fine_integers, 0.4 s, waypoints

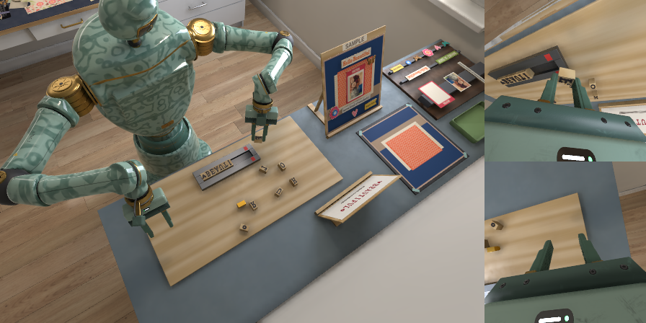R 588 -239 133, 44 -6 -90, -14 -99 0, 50. L 503 216 96, 28 -25 -93, 67 75 0, 29. Base. Camera 870 -184 913, -35 31 -88, 62 79 3
58787,-23907,13312,30238,-2156,7106,4985,50266,21580,9630,9892,25894,-1971,2881,0,0,0

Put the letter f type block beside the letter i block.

58798,-23924,13307,30243,-2156,7107,4985,50523,19237,10584,4047,27330,-862,81,9,6,1
